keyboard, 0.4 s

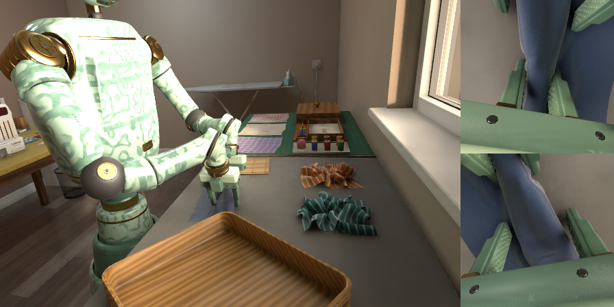R -51 436 818, 7 97 24, 96 0 -28, 65. L -41 435 883, -7 97 -24, -96 0 27, 24. Base. Camera 454, -3 33 95, 100 8 0

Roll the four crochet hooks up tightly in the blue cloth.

R> a3 w1 x6 L> x1
